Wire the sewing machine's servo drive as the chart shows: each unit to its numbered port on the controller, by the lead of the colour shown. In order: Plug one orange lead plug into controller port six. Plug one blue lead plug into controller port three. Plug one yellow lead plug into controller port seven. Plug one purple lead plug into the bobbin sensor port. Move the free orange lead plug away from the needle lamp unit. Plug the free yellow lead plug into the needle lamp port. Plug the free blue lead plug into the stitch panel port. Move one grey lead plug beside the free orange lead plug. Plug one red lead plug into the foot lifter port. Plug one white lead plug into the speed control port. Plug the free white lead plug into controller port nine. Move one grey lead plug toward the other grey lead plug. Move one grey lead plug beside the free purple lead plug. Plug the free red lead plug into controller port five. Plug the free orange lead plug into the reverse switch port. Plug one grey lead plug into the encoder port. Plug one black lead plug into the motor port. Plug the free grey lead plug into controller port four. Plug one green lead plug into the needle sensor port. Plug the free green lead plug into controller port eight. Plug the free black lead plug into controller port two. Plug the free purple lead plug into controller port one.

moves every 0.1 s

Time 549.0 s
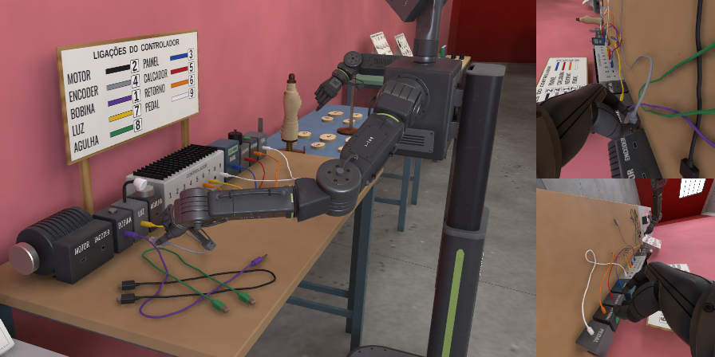C519 R545605755445582518469500405014t512521604i513558605m506536562r492534555l482533550e645568753 L438639545431571516481503402003t510472604i514450605m506462553r492464547l482465543e533598530

L480498496501513499500t504474488i504524487e440466544
L486496496499508500500e452465535
L491493493t505475489e472472523
Lt507475489e488485511
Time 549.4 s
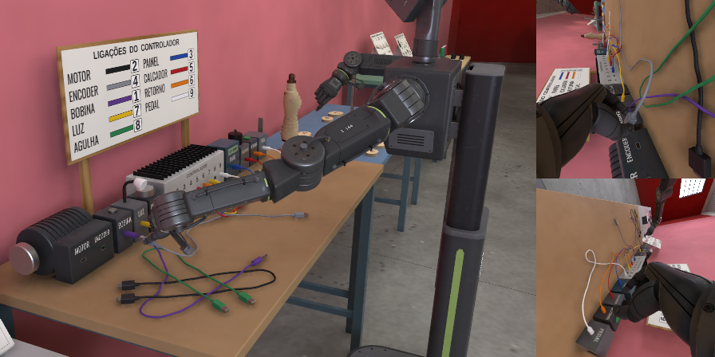C519 R545605755445582518469500405014t512521604i513558605m506536562r492534555l482533550e646568753 L433639544434571525469504405002t509471604i514451605m506462553r492464547l482465543e517589541

L500497496t507478491i503522489
Lt507485495i502514494m500500499
Lt506489497i501510496
hold
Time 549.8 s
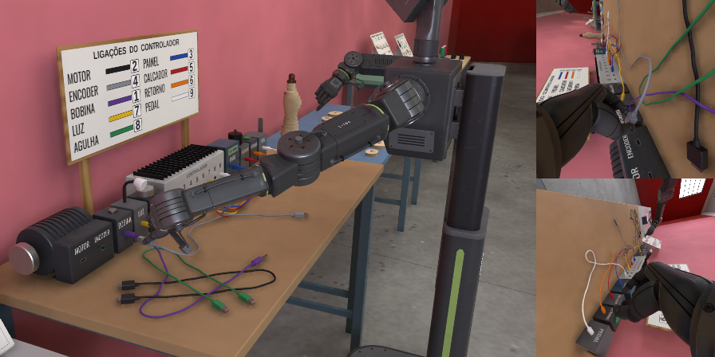C519 R545604755445582518469500405014t512521604i513558605m506536562r492534555l482533550e646569753 L432638543433571524469503405003t511472604i515450605m506462552r492464547l482465543e515587542

Li500511496
Lt502488496
hold
hold
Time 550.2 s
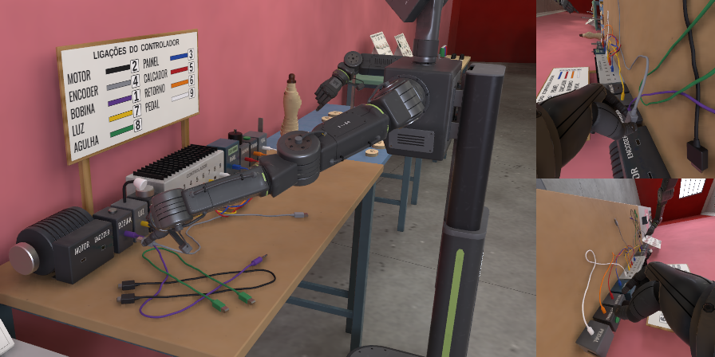C519 R545605755445582518469500405014t512521604i513558605m506536562r492534555l482533550e646569753 L432638543433571523469503405004t514472604i513450605m506462552r492464547l482465543e515587542

hold
hold
Lt500488496m500500501
hold
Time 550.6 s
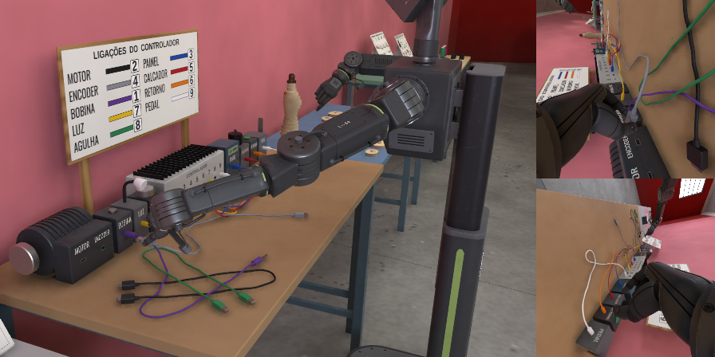C519 R545605755445582518469500405014t512521604i513558605m506536562r492534555l482533550e646569753 L432638543433571523469503405004t514472604i513450605m506462552r492464547l482465543e515587542

hold
hold
hold
hold
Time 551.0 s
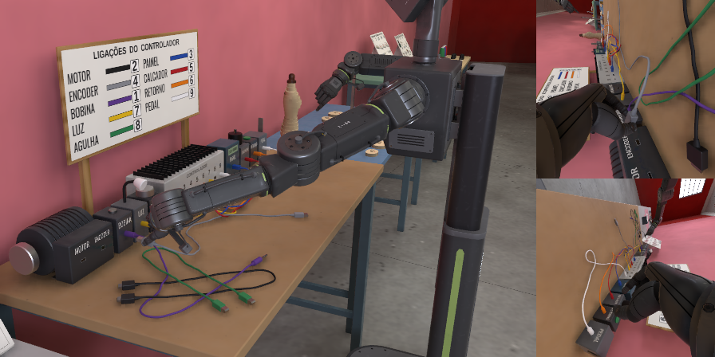C519 R545605755445582518469500405014t512521604i513558605m506536562r492534555l482533550e646569753 L432638543433571523469503405004t513472604i513450605m506462553r492464547l482465543e515587542

hold
hold
hold
Lt499489496
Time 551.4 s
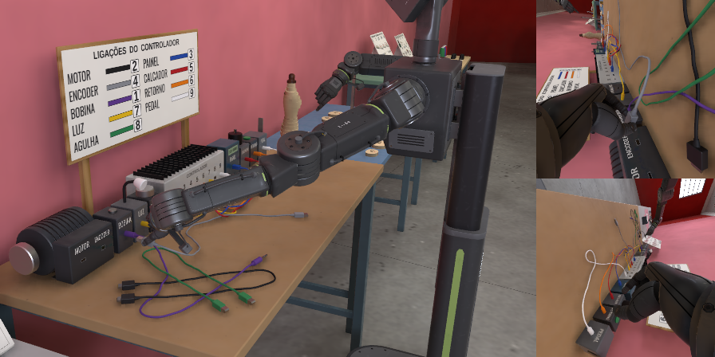C519 R545605755445582518469500405014t512521604i513558605m506536562r492534555l482533550e646569753 L432638543433571523469503405004t513472604i513450605m506462553r492464547l482465543e515587542

hold
hold
hold
hold
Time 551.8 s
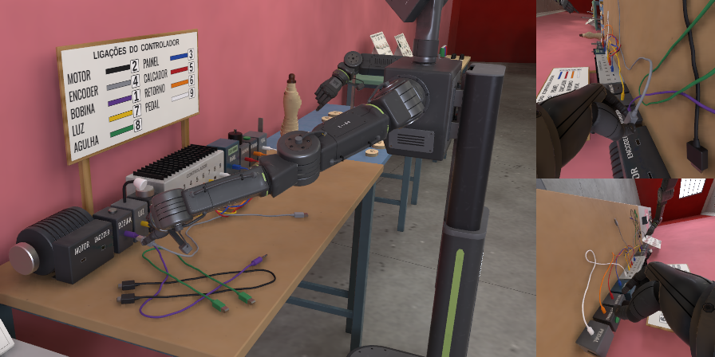C519 R545605755445582518469500405014t512521604i513558605m506536562r492534555l482533550e646569753 L432638543433571523469503405004t511472604i513450605m506462553r492464547l482465543e515587542

hold
hold
hold
hold
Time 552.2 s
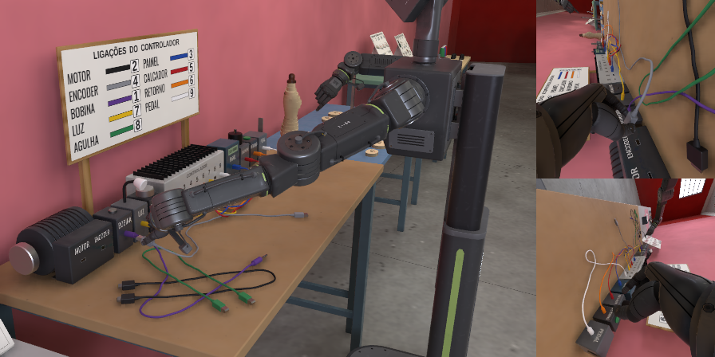C519 R545605755445582518469500405014t512521604i513558605m506536562r492534555l482533550e646569753 L432638543433571523469503405004t511472604i513450605m506462553r492464547l482465543e515587542

Lt502489497
hold
hold
L502499501
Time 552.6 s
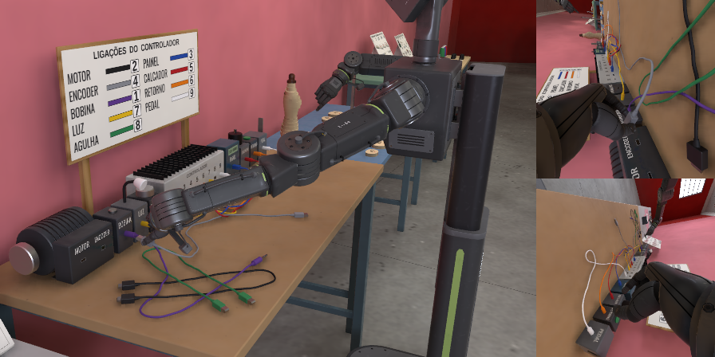C519 R545605755445582518469500405014t512521604i513558605m506536562r492534555l482533550e646569753 L432638543433571523469503405004t511472604i513450605m506462553r492464547l482465543e515587542

B500501500
L502499502
L502499502 B500503500
L503500503 B500503500
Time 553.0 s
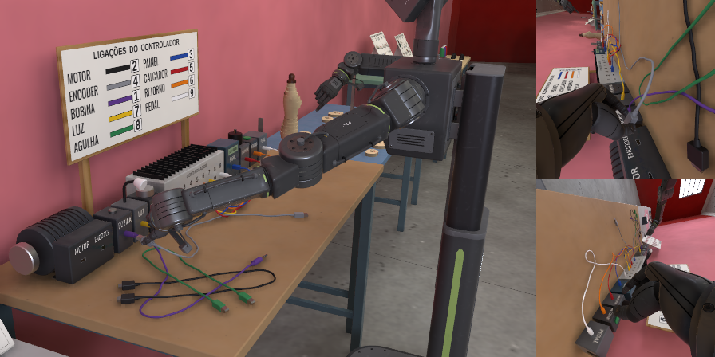C519 R545605754445582518469500405014t512521604i513558605m506536562r492534555l482533550e645569752 L432638543433571523470503405004t511472604i513450605m506462553r492464547l482465543e517588540

L503500504 B500504500
L504499505 B500504500
L504498506 B500506500
L505499506 B500506500
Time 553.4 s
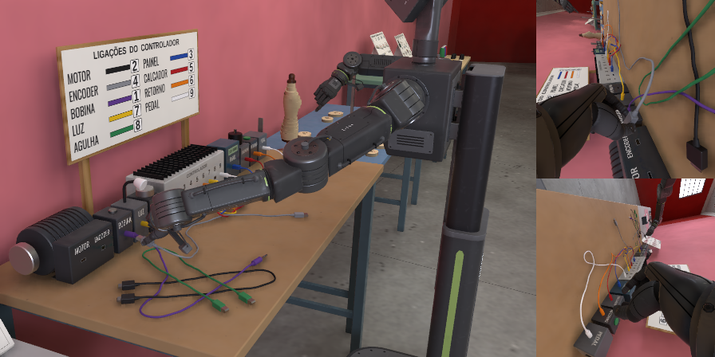C519 R544605752445582518469500405014t512521604i513558605m506536562r492534555l482533550e645569751 L432638543433571523470502405004t511472604i513450605m506462553r492464547l482465543e519589535

L504499506 B500507500
L505500508 B500507500
L505499509 B500508500
L506499510 B500508500
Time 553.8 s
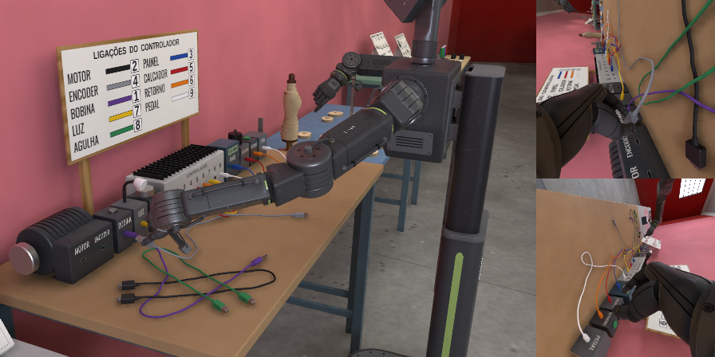C519 R543605750445582518469500405014t512521604i513558605m506536562r492534555l482533550e643569748 L432638542433571523470502405004t511472604i513450605m506462553r492464547l482465543e521589529

L506499510 B500509500
L506499511 B500510500
L506499511 B500511500
L507500512 B500511500
